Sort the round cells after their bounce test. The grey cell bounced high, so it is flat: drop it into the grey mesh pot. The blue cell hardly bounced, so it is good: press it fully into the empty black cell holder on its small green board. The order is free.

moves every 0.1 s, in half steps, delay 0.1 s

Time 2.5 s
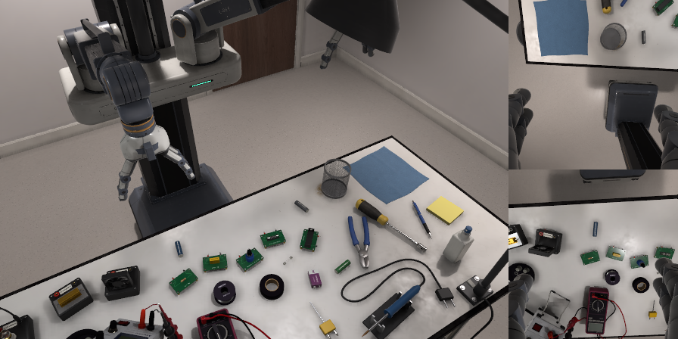C544 R441643390500600500589500546126t500425646i512574647m488574647e430588412 L558620481500600500411500454126t500575645i512426647m488426647e539569495

R498498502 L498498502
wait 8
R496496500 L496498500t500499500i500501500m500501500
R482496496500502500500 L485506491t500491500i500509500m500509500
R463498489500506500500 L468516479t500488500i500512500m500512500
R436498480500512500500 L447530465t500489500i500511500m500511500
R414498472500516500500 L432540454500502500500t500492500i500511500m500511500
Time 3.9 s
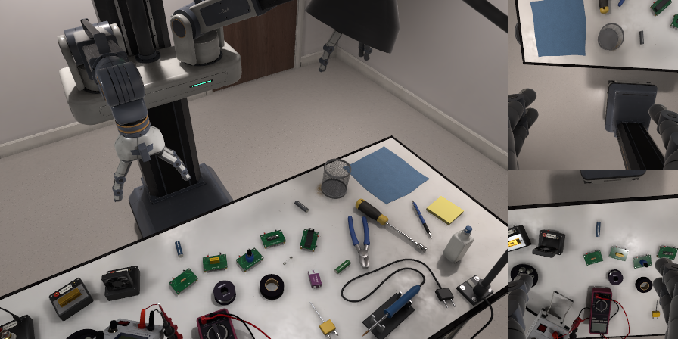C544 R436643388500600500590500543126t500425646i512574647m488574647e424588409 L554623478500600500411500454112t500565646i512436647m488436647e534573492

R402498469500522500500 L422548447t500493500i500511500m500511500
R399498467500524500500 L419550444500502500500t500494500i500511500m500511500
R400496469500524500500 L417550442t500494500i500511500m500511500
R406496469500522500500 L419550442498504500500t500494500i500511497m500511497
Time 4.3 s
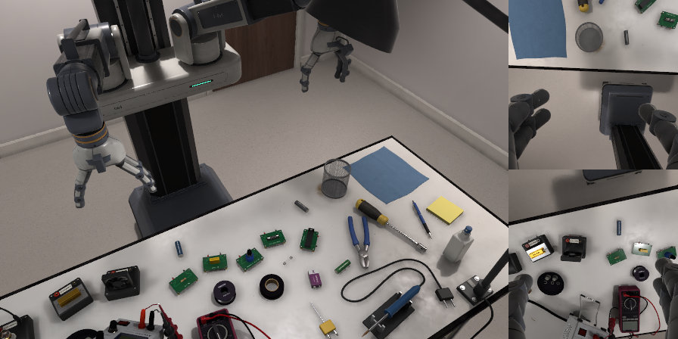C544 R418643382500600500595500530126t500425646i512574647m488574647e411588405 L540632468500600501411500455093t500558646i512447647m488447647e523580485

R418498474500518502500 L419550442t500493500i500511493m500511493
R432498480500514502500 L419550444t500492499i500509491m500509491
R449498485498510502500 L419550444500502502500t500491497
R465498489 L419550442500504502500t500491494i500503495m500503495
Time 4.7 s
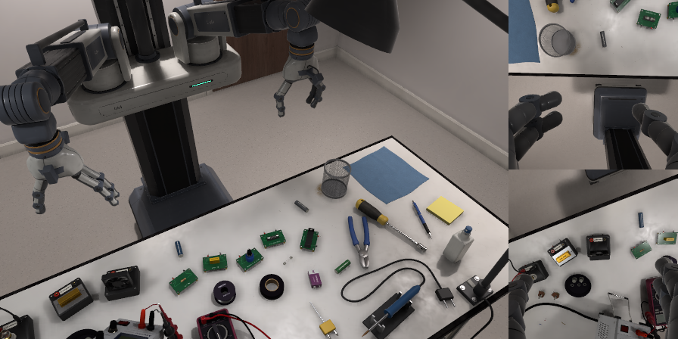C544 R399643376500600500599500516126t500425646i512574647m488574647e394588399 L520645454501600500410501456069t500548646i512462639m488462639e504592473

R482498496500502500500 L419550442498504500500t500491491
L419550442498504500500t500494497i500502498m500502498
R500496502 L419550444t500491500i500506498m500506498
L421550443498502502500t500500499i500499500m500499500
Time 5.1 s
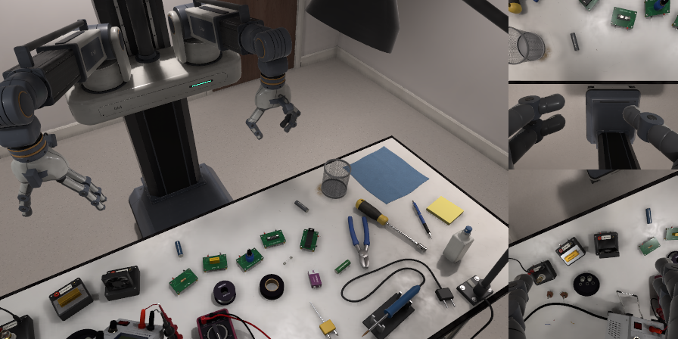C544 R396643374500600500599500514126t500425646i512574647m488574647e392588399 L502656441501600500409501459056t500538639i512465636m488465636e490601463

L419550442498504502500t500499498i500501500m500501500
L419550444t500503497i500497501m500497501
L419550444500502500500t500501497
L419550442500504500500
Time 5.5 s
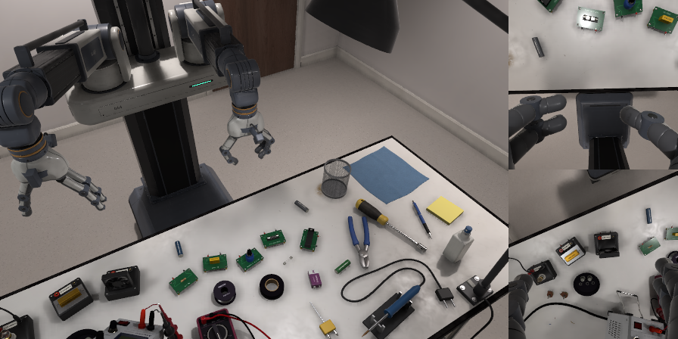C544 R396643374500600500599500515126t500425646i512574647m488574647e392588399 L485668429500600500408500461054t500537637i512465636m488465636e477610452

L419550442
L421550443
L421550445498502502500
L419550444498504502500
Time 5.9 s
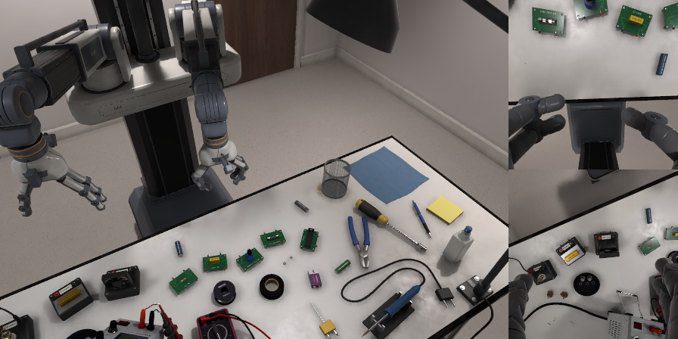C544 R396643374500600500599500515126t500425646i512574647m488574647e392588399 L468679416500600501407501462055t500537635i512464636m488464636e463619440

L419550442
L421548443498502500500
L426544447
L432542454
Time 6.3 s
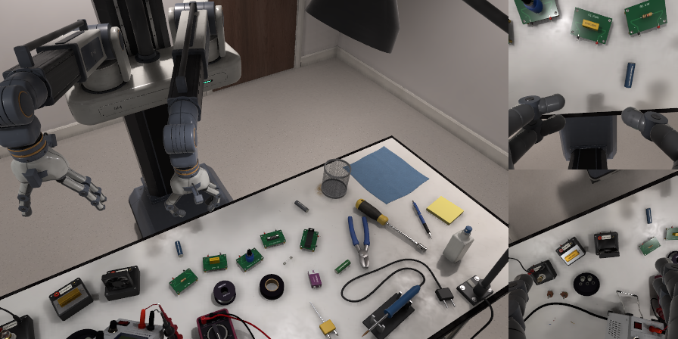C544 R396643374500600500599500515126t500425646i512574647m488574647e392588399 L450691404500600500407501464055t500537635i512464636m488464636e449629428

L447532465
L464520477500502500500
L483508488
hold
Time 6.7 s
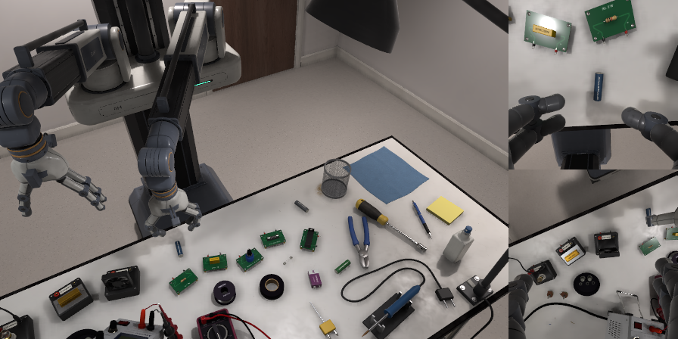C544 R396643374500600500599500515126t500425646i512574647m488574647e392588399 L440697397501600501406501465055t500537635i512464636m488464636e441633422

L502496502498500502500
L502496504
hold
hold
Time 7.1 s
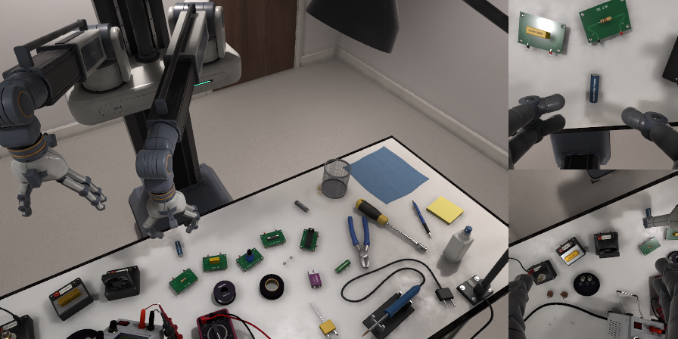C544 R396643374500600500599500515126t500425646i512574647m488574647e392588399 L440697397500600500406500465055t500537635i512464636m488464636e442633422

hold
R500496504 L500496502
R500494504 L500494502
hold
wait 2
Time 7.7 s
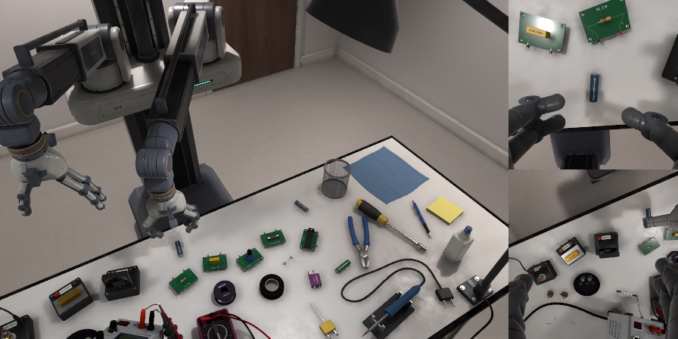C544 R396643374500600500599500515126t500425646i512574647m488574647e392588399 L440697397500600500406500465055t500537635i512464636m488464636e442633422

L500506504t500492495i500508495m500508495
L500516504t500488495i500511495m500511495
L500526502t500489495i500511495m500511495
L500534502i500508498m500508498
L498540502i500506499m500506499
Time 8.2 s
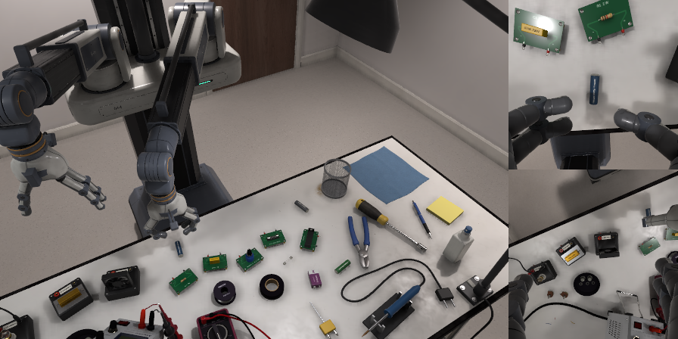C544 R396643374500600500599500515126t500425646i512574647m488574647e392588399 L440701397500600500406500465034t500526630i512475631m488475631e442638422

L498540504t500496500
L500536504t500495500i500500499m500500499
L500532502500502500500t500498500i500501500m500501500
L500530502t500500499i500503499m500503499
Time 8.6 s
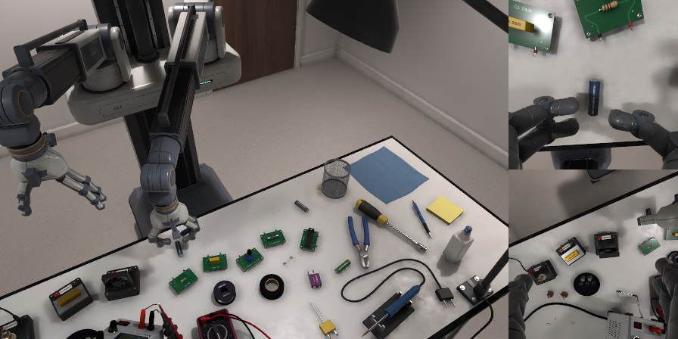C544 R396643374500600500599500515126t500425646i512574647m488574647e392588399 L440709397500600500406500465026t500522629i512479630m488479630e442643422

L500526502t500497497i500506498m500506498
L500522502t500499500i500501500m500501500
L500518502t500500501i500498501m500498501
L500514502
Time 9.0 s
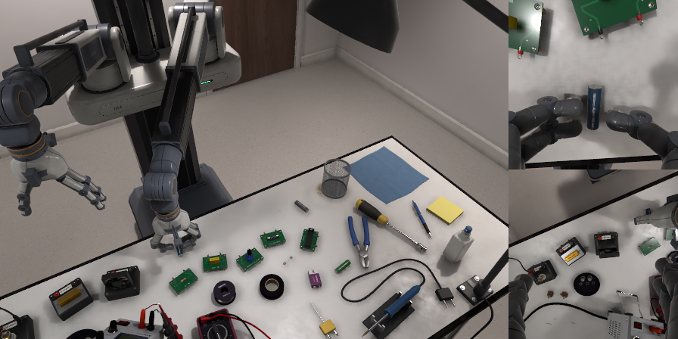C544 R396643374500600500599500515126t500425646i512574647m488574647e392588399 L439716397500600500406500466020t500520628i512483629m488483629e441649422

L500510502
hold
hold
hold
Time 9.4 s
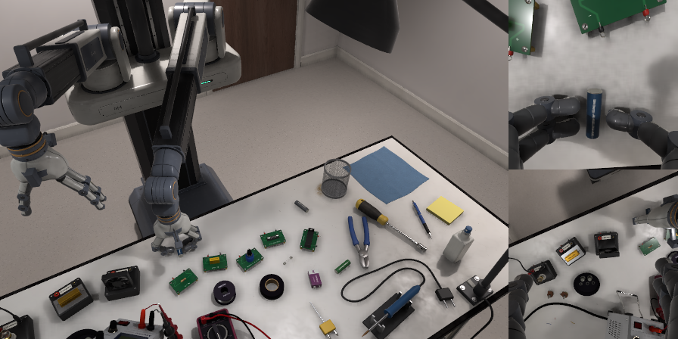C544 R396643374500600500599500515126t500425646i512574647m488574647e392588399 L439718397500600500406500466024t500521629i512480630m488480630e441651422

Lt500495500i500505500m500505500
hold
hold
Lt500497500i500505500m500505500
Li500505500m500505500
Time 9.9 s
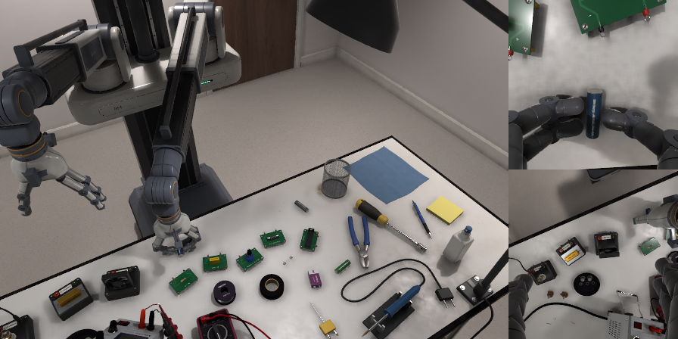C544 R396643374500600500599500515126t500425646i512574647m488574647e392588399 L439718397500600500406500466015t500516629i512484630m488484630e441651422

Lt500497500
Lt500497500i500505500m500505500
Lt500501500i500505500m500505500
Lt500499499i500501499m500501499
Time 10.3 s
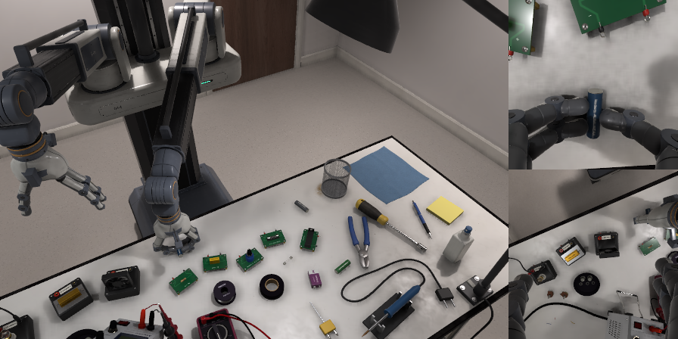C544 R396643374500600500599500515126t500425646i512574647m488574647e392588399 L439718397500600500406500466009t500514630i512488631m488488631e441651422

Lt500495497i500503498m500503498
Lt500491495i500504497m500504497
Lt500492495
Lt500491495i500507497m500507497
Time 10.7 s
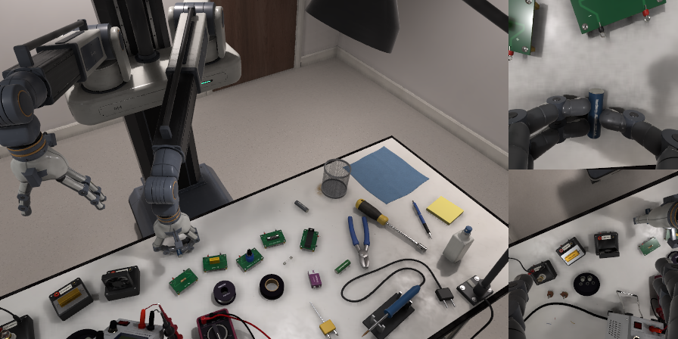C544 R396643374500600500599500515126t500425646i512574647m488574647e392588399 L439718397500600500406500466008t500514629i512489630m488489630e441651422

hold
Lt500491495
Li500507496m500507496
hold
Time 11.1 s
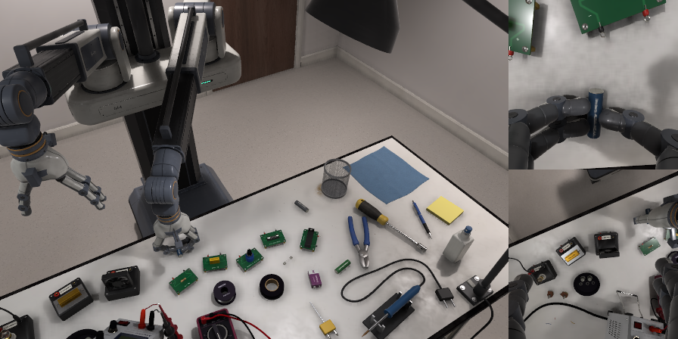C544 R396643374500600500599500515126t500425646i512574647m488574647e392588399 L439718397500600500406500466008t500514629i512489631m488489631e441651422

L502490502
L504474502
L508454503500502500500
L516436503500506498500
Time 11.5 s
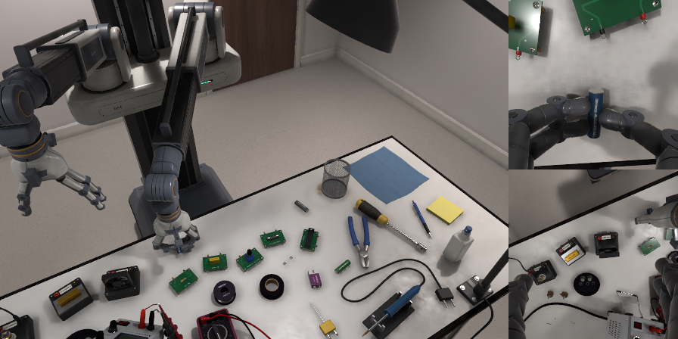C544 R396643374500600500599500515126t500425646i512574647m488574647e392588399 L440714397500600500406500466008t500514629i512489631m488489631e442647422

L536430503498510498500
L564432506498514496500
R502496504 L589450510500518496500
L603476511500520496500
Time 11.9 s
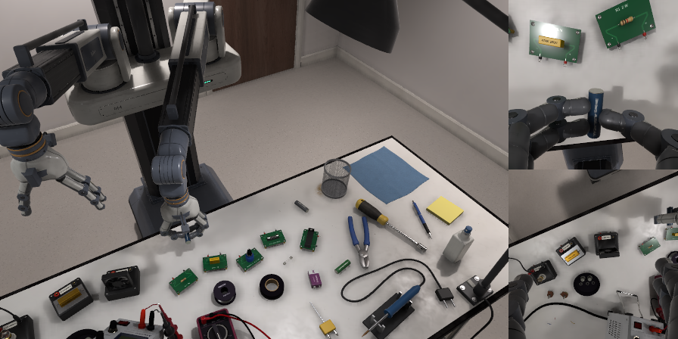C544 R396643375500600500599500515126t500425646i512574647m488574647e392588399 L453701398502600499403502476008t500514629i512489631m488489631e452636424

L610494510499522494500
R500498502 L612498508499524494500
L612500510501524494500
L612500510501526492500
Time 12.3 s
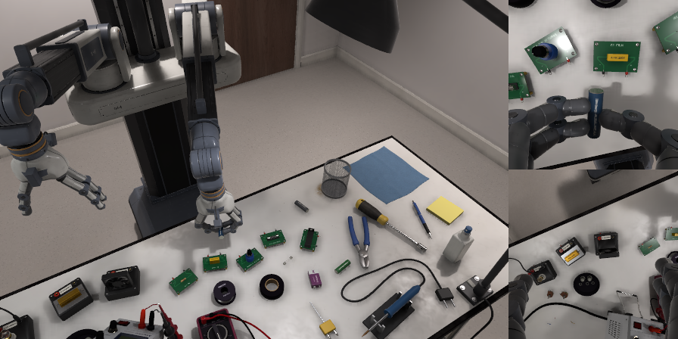C544 R396643375500600500599500515126t500425646i512574647m488574647e392588399 L474700399505600498401505491008t500514629i512489631m488489631e465636425

L612500510499526492500
L612500510501524492500
L612500510501522494500
L612500510501522494500
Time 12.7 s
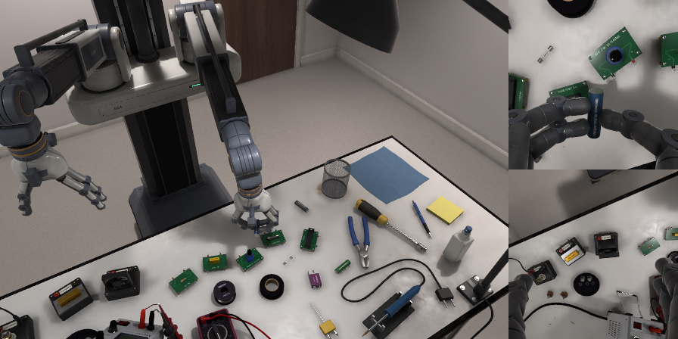C544 R396643375500600500599500515126t500425646i512574647m488574647e392588399 L501701401510599497401510511008t500514629i512489631m488489631e488637427

L609502512501520494500
L606504510501518494500
L594510508501516494500
L576520509500512496500
